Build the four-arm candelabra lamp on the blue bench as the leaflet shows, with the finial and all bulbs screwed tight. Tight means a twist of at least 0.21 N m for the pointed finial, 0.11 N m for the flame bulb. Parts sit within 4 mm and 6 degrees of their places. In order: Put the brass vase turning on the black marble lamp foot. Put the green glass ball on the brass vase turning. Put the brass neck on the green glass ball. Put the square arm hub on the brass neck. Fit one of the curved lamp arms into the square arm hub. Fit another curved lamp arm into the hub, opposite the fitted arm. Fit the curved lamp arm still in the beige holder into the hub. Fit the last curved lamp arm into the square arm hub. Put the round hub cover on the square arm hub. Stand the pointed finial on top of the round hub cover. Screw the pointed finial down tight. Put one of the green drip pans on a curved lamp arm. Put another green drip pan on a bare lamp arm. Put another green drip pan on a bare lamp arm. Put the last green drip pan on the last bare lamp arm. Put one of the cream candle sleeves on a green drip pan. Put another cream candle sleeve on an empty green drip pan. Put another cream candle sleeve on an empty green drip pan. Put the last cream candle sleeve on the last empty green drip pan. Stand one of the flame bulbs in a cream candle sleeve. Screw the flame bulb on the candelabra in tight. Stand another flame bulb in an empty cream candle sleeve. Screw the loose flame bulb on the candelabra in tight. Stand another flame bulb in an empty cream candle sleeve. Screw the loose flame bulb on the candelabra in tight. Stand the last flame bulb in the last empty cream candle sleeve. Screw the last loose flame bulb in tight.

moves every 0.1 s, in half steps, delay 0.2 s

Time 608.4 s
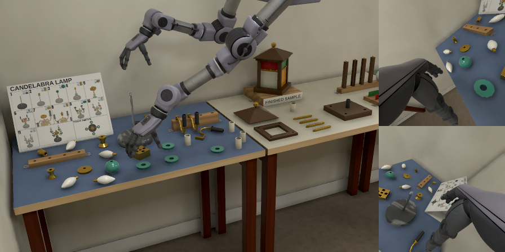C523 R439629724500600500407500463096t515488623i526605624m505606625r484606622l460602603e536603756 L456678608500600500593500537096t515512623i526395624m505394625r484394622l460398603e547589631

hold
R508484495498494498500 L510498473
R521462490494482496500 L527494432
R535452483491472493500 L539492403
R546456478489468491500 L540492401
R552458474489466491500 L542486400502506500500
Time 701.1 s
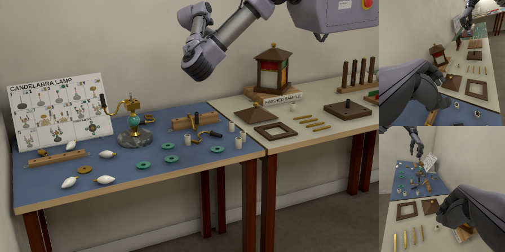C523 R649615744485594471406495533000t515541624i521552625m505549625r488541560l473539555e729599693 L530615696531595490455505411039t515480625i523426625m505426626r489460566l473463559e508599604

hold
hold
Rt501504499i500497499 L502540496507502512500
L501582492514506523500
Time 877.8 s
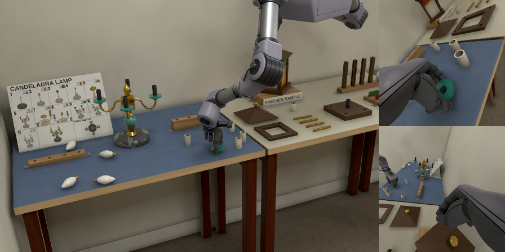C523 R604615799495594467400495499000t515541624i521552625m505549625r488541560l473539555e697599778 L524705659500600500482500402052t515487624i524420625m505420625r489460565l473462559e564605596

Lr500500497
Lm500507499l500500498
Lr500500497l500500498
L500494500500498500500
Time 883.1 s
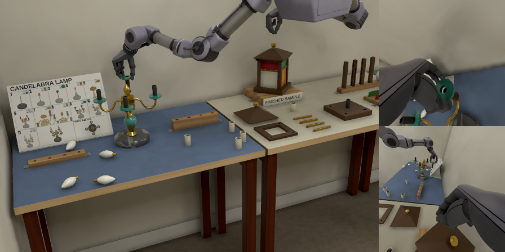C523 R604615799495594467400495499000t515541624i521552625m505549625r488541560l473539555e697599778 L426642723501600501578500438051t515486624i523420625m505421625r488457555l472460551e515602669

L500508500
L500508500
L500510500
L498510500
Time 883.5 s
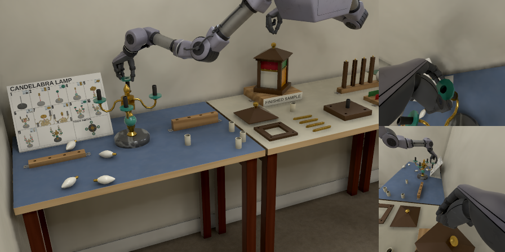C523 R604615799495594467400495499000t515541624i521552625m505549625r488541560l473539555e697599778 L426644723501600501578500438051t515486624i523420625m505421625r488457555l472460551e515603669

L498508500
L500504500
hold
hold
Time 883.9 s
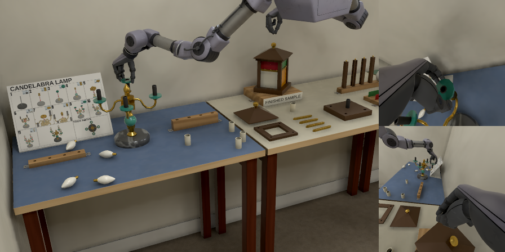C523 R604615799495594467400495499000t515541624i521552625m505549625r488541560l473539555e697599778 L426646723501600501578500438051t515486624i523420625m505421625r488457555l472460551e516603669

hold
L500532500
L500562500498500498500
L502558500
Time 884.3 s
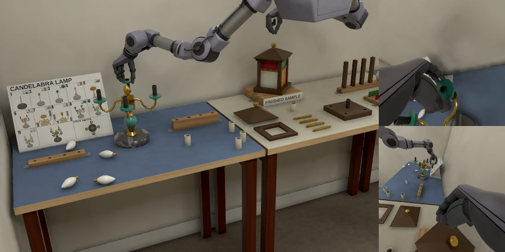C523 R604615799495594467400495499000t515541624i521552625m505549625r488541560l473539555e697599778 L426648723501600501578500438051t515486624i523420625m505421625r488457555l472460551e516603669

L500528500
L498512500
hold
L500500500
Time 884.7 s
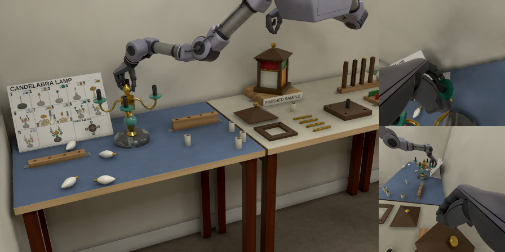C523 R604615799495594467400495499000t515541624i521552625m505549625r488541560l473539555e697599778 L426656723502600500578499438051t515486624i523420625m505421625r488457555l472460551e516603672

hold
Lt500492500i500504500m500504500
Lt500497500i500501500m500501500
Lt500501500i500499500m500499500
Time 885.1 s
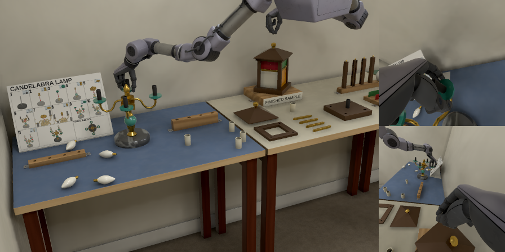C523 R604615799495594467400495499000t515541624i521552625m505549625r488541560l473539555e697599778 L426656723502600500578499438052t515487625i523420626m505420625r488457555l472460551e516603671

hold
Lt500501500i500499500m500499500
Lt500501500i500499500m500499500
Lt500503500i500497500m500497500
Lt500506500i501494500m500494500r500501503l500501502
Lr500503506l500501504
Lt500503500r500503506l500501504
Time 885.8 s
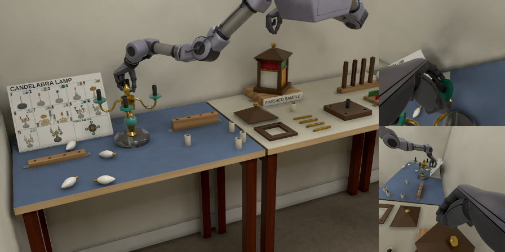C523 R604615799495594467400495499000t515541624i521552625m505549625r488541560l473539555e697599778 L426656723502600500578499438057t515490624i524417626m505417625r488457556l472460551e516603671

Lr500502506l500501505
Lr500500505
Ll500501503
Lr500500502l500501502
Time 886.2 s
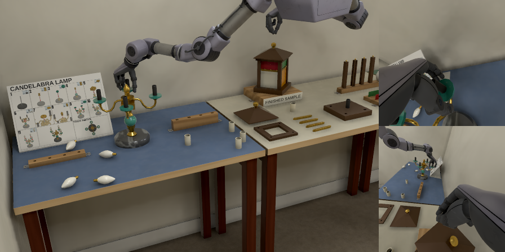C523 R604615799495594467400495499000t515541624i521552625m505549625r488541560l473539555e697599778 L426656723502600500578499438066t515494624i524413626m505413625r489460563l473461557e516603671

hold
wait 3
L500500502
hold
hold
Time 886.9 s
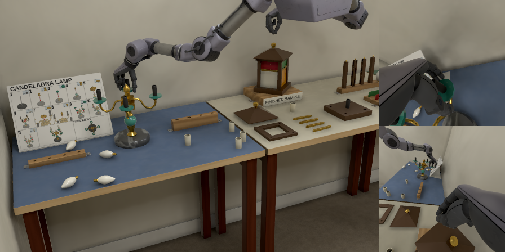C523 R604615799495594467400495499000t515541624i521552625m505549625r488541560l473539555e697599778 L426656723502600500578499438066t515494624i524413626m505413625r489460566l473462559e516603672

hold
L502454498500504500500t500498500i500501500m500502500
L506408496500506500500t500495500i500505500m500505500
L515386487500510500500t500492500i499508500m500508500
L533394479500514500500t500490500i499510500m500505500
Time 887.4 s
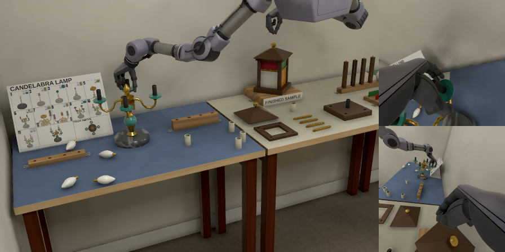C523 R604615799495594467400495499000t515541624i521552625m505549625r488541560l473539555e697599778 L427650723501600500577499436064t515493624i524413626m505414625r489460566l473462559e516603669

L553418464500514498500t500496500i500505500m500505500
L572440450500514498500t500497500i500504500m500505500
L588466439500514498500t501500500m500501500
L593490435500516498500t501495499i500504499m500502499r500500499l500500499
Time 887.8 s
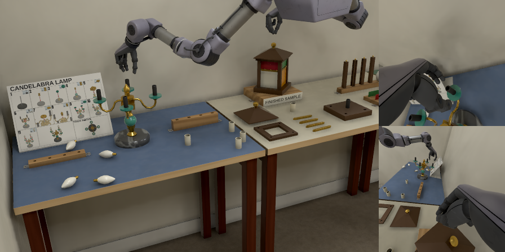C523 R604615799495594467400495499000t515541624i521552625m505549625r488541560l473539555e697599778 L435630717501600500572500430048t515485624i523423626m505421625r489460566l473462559e516605654

L593514437500516498500t500498500i500501500m500501500r500500501l500500501
L592528439502516498500t500498500i500501500m500502500r500500501l500500501
L590542439502514498500i500499500r500500501l500500501
L588550439500514498500
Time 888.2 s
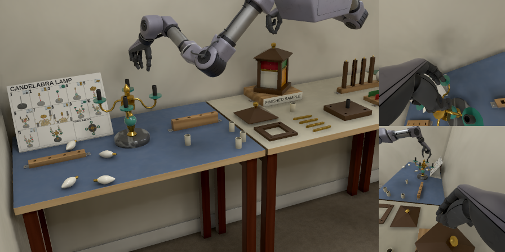C523 R604615799495594467400495499000t515541624i521552625m505549625r488541560l473539555e697599778 L453629704500600500564500423042t515482624i523425625m505424625r489460566l473462559e522604624

L584560445500516498500
L580568450502516498500
L574576450502514498500
L569580453500514498500
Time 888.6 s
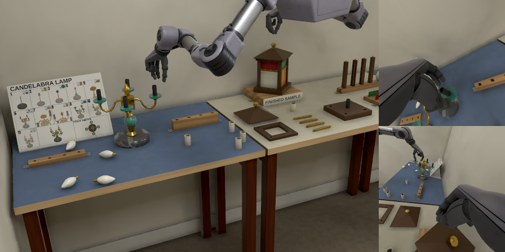C523 R604615799495594467400495499000t515541624i521552625m505549625r488541560l473539555e697599778 L471640692499600499555500417042t515482624i523425625m505425625r489460567l473462560e528592600

L561586459500514498500
L555594462500514498500
L548600466500514500500
L538602473500514500500
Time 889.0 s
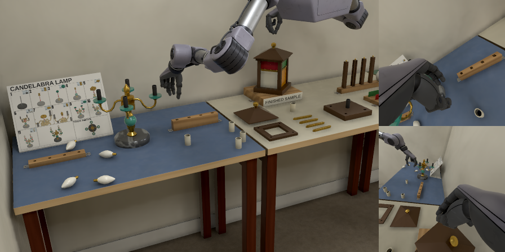C523 R604615799495594467400495499000t515541624i521552625m505549625r488541560l473539555e697599778 L485658683500600500547500412042t515482624i523425625m505425625r489460567l473462560e540594594

L527606482500514500500
L517602491500514500500
L510566497
L504526498500504500500
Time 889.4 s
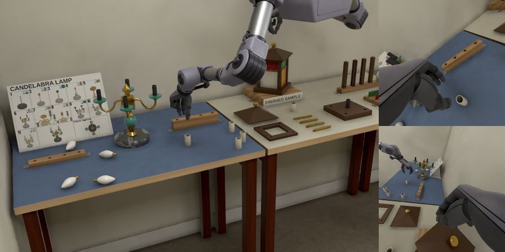C523 R604615799495594467400495499000t515541624i521552625m505549625r488541560l473539555e697599778 L492679678500600500537500407042t515482624i523425625m505425625r489460567l473462560e553606600

hold
hold
L498532500
L498562500
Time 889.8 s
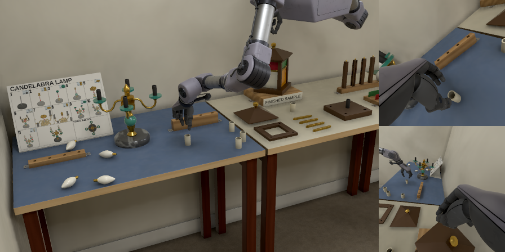C523 R604615799495594467400495499000t515541624i521552625m505549625r488541560l473539555e697599778 L493685678500600500534500406042t515482624i523425625m505425625r489460567l473462560e554608602

L500564502
L500548500
L500532500
L500520500
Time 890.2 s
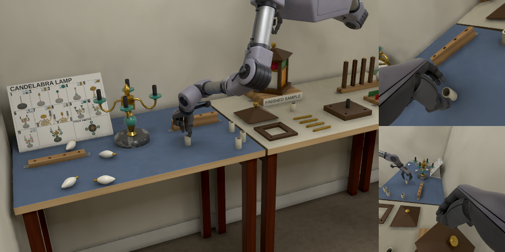C523 R604615799495594467400495499000t515541624i521552625m505549625r488541560l473539555e697599778 L493696678500600500534500406042t515482624i523425625m505425625r489460567l473462560e557613610

L500510500
hold
hold
hold
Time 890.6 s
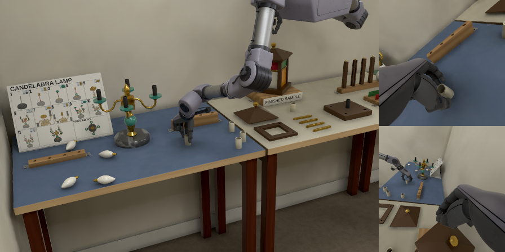C523 R604615799495594467400495499000t515541624i521552625m505549625r488541560l473539555e697599778 L493700678500600500534500406042t515482624i523425625m505425625r489460567l473462560e557615611

Lt500497500i500503500m500503500
Lt500495500i500504500m500505500
Li500504500
Lt500496500i500504500m500505500
Lt500496500i500504500m500505500
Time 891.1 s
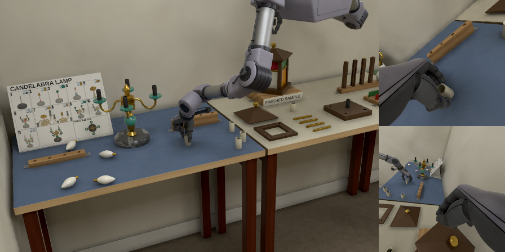C523 R604615799495594467400495499000t515541624i521552625m505549625r488541560l473539555e697599778 L493700678500600500535500406034t515478624i523428625m505429625r489460567l473462560e557615611

Lt500496500i500504500m500505500
Lt500496500i500504500m500505500
Lt500496500i500504500m500505500
Lt500496500i500504500m500505500
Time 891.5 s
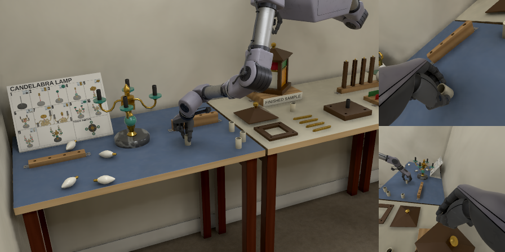C523 R604615799495594467400495499000t515541624i521552625m505549625r488541560l473539555e697599778 L493700678500600500535500406024t515473624i522433625m505435625r489460567l473462560e557615611

Lt500501500i500504500m500499500
Lt500498499i500499500m500501499
Lt501488497i500503499m500505498r500500498l500500498
Lt502479493i499508497m500510496r500500497
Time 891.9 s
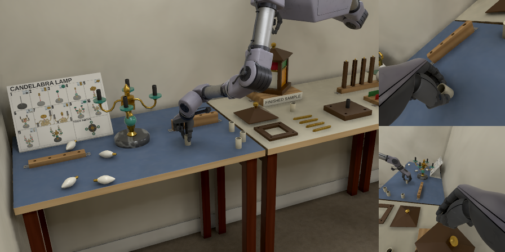C523 R604615799495594467400495499000t515541624i521552625m505549625r488541560l473539555e697599778 L493700678500600500535500406022t515473625i522436625m505436625r489460567l473462560e557615611

Lt501482495r500500497l500500497
Lr500500497
Lr500500497l500500498
Lr500500497l500500498
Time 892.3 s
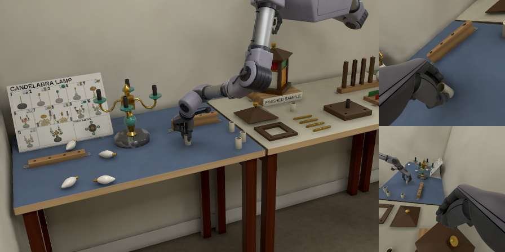C523 R604615799495594467400495499000t515541624i521552625m505549625r488541560l473539555e697599778 L493700678500600500535500406018t516470624i522436625m505437625r489460563l473462557e557615611

Lr500500497l500500498
hold
L496476498r500499497l500499498
L486434497500502500500
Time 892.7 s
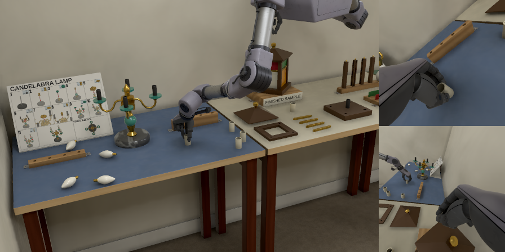C523 R604615799495594467400495499000t515541624i521552625m505549625r488541560l473539555e697599778 L493700678500600500535500406018t515470624i522436625m505438625r489460559l473462555e557615611

L467406492500504500500
L449404488500508500500t501483494i499509497m500510496r500499498l500499498
L435410487500510500500t501480494i499510497m500511496
L429414483500508500500t501482494i499509497m500510496r500499499l500499498
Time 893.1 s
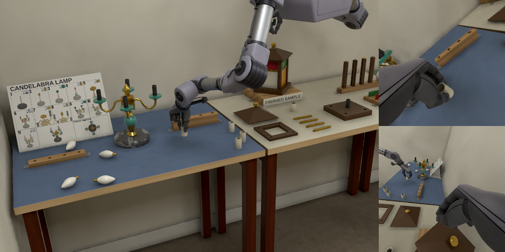C523 R604615799495594467400495499000t515541624i521552625m505549625r488541560l473539555e697599778 L487683676500600500532500405018t515470624i522436625m505438625r488459557l473461553e548605601

L427414484500508500500t501484495i499508498m500509496r500499499l500499499
L427416484500508498500
L423416484500510498500r500499500
L423420484500510500500
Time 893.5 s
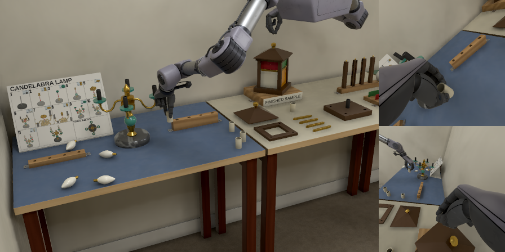C523 R604615799495594467400495499000t515541624i521552625m505549625r488541560l473539555e697599778 L471665673500600500526500403018t515470624i522436625m505438625r488457555l472460551e528585595

L420418482500508500500
L422420482502508500500
L424424482502508500500
L431434483500508500500
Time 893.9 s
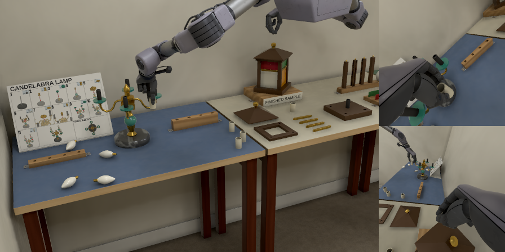C523 R604615799495594467400495499000t515541624i521552625m505549625r488541560l473539555e697599778 L455648669500600500519500402018t515470624i522436625m505438625r488457556l472460551e513565597

L439444487500506498500
L445452488500506498500t501483494i499509497
L445458486500506500500t501484495i499508497
L443468486498506500500t501483495i499509497
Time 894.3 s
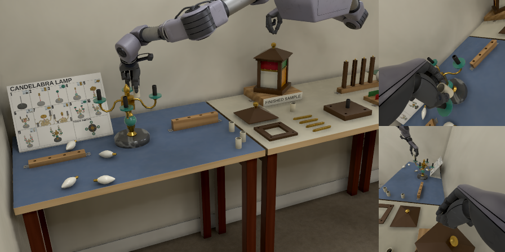C523 R604615799495594467400495499000t515541624i521552625m505549625r488541560l473539555e697599778 L442636666500600500514500401018t515470624i522436625m505438625r488457556l472460551e509566601

L457482491498504500500t501480494m500510496
L480492498t502477492i499511497m500511495
Lt502480493i499510497
Lt501484495i499508498m500509496
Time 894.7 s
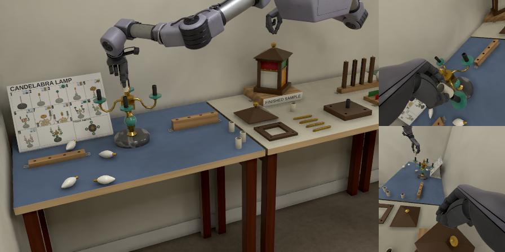C523 R604615799495594467400495499000t515541624i521552625m505549625r488541560l473539555e697599778 L433631664500600500511500401018t515470624i522436625m505438625r488457556l472460551e507573609

hold
L500510500502500500500
L500528498504500500500
L500534498504500500500
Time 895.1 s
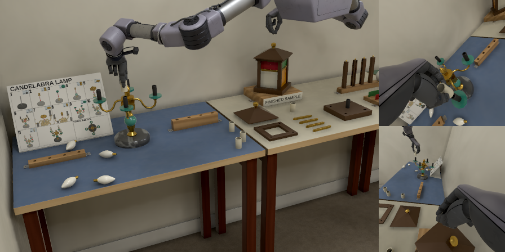C523 R604615799495594467400495499000t515541624i521552625m505549625r488541560l473539555e697599778 L433631664500600500511500401018t515470624i522436625m505438625r488457556l472460551e507574609

L500524500
L498512500
L500508500
L500506498
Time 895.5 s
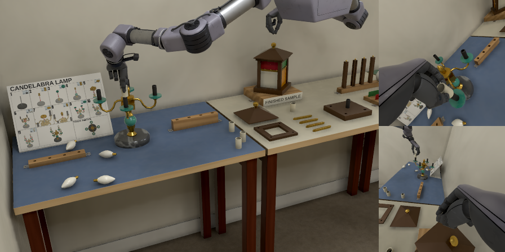C523 R604615799495594467400495499000t515541624i521552625m505549625r488541560l473539555e697599778 L433637664500600502511502401018t515470624i522436625m505438625r488457556l472460551e508577611

L500506500
L500508500
L500510500
L500510500
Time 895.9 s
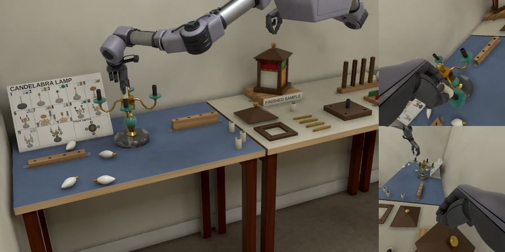C523 R604615799495594467400495499000t515541624i521552625m505549625r488541560l473539555e697599778 L433638664500600502511502401018t515470624i522436625m505438625r488457556l472460551e508578612

L500510500
L500508500
hold
hold
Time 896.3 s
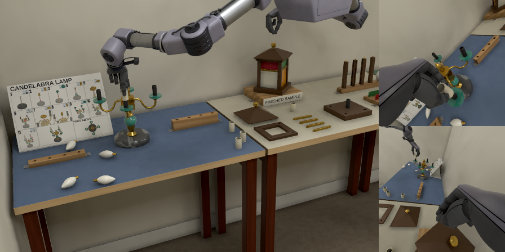C523 R604615799495594467400495499000t515541624i521552625m505549625r488541560l473539555e697599778 L433640663500600502511502401018t515470624i522436625m505438625r488457556l472460551e508580613

hold
L500522500
L500542500502500500500
L502544502
L500526500500500500500
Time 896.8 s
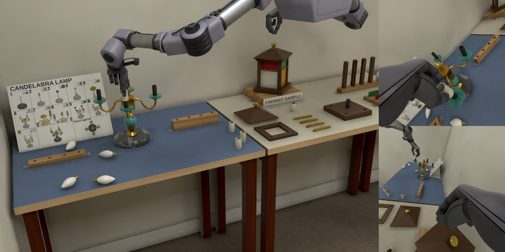C523 R604615799495594467400495499000t515541624i521552625m505549625r488541560l473539555e697599778 L433643663500600502511502401018t515470624i522436625m505438625r488457556l472460551e508582615

hold
L500504500
hold
hold
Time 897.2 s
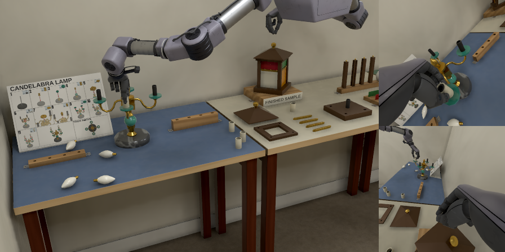C523 R604615799495594467400495499000t515541624i521552625m505549625r488541560l473539555e697599778 L433648664500600503511503401018t515470624i522436625m505438625r488457556l472460551e509584617

Lt500492498i500504499m500504498
Lt500499500i500500501m500501500
Lt500501500i500499500m500499500
hold
Lt500501500i500499500m500499500
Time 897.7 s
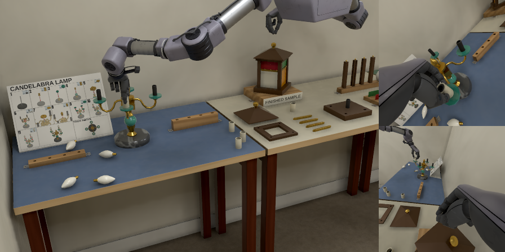C523 R604615799495594467400495499000t515541624i521552625m505549625r488541560l473539555e697599778 L433648664500600503511503401021t515472624i522435626m505437625r488457556l472460551e509584617

Li500499500m500499500
Lt500505500i501495500m500495500
L504496500t500508500i501492500m500490500r500502504l500501504
L520472498500506500500t500508500i501491500m500490500r500501505l501503505
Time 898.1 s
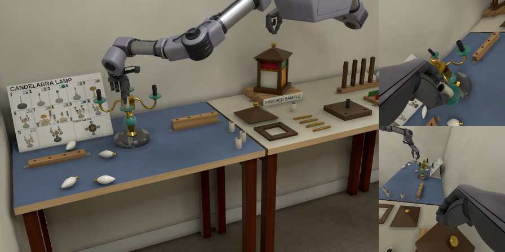C523 R604615799495594467400495499000t515541624i521552625m505549625r488541560l473539555e697599778 L433648664500600503511503401025t515473624i522433625m505435625r488457556l472460551e509584617

L540454499500516500500i500495500r500501505l501502506
L570472499500526500500r500501505l500501504
L598504500500532500500r500501505l500500503
L614526501500536498500t500501500r500501504l500500502
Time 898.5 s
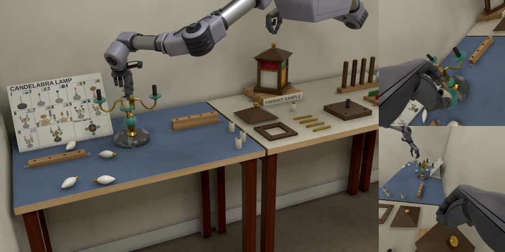C523 R604615799495594467400495499000t515541624i521552625m505549625r488541560l473539555e697599778 L441642663500600502501502400041t515481624i523425625m505425625r488459562l473462557e510576607

L612532501500536498500
L610534502500536500500
L608534502500536500500
L606536502500536498500
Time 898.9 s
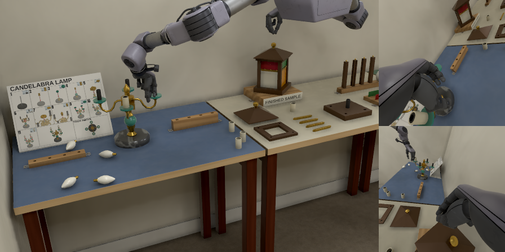C523 R604615799495594467400495499000t515541624i521552625m505549625r488541560l473539555e697599778 L464648664500600501476501403042t515482624i523425625m505425625r489460566l473462559e511561597

L608538502500536498500
L606540500500534500500
L604538500500534500500
L606540500500536500500
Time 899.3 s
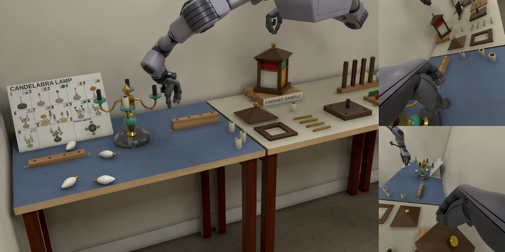C523 R604615799495594467400495499000t515541624i521552625m505549625r488541560l473539555e697599778 L486656664500600501452501412042t515482624i523425625m505425625r489460566l473462559e512558595

L606542500500536498500
L604542500500534498500
L602542502500534500500
L604544502500534500500
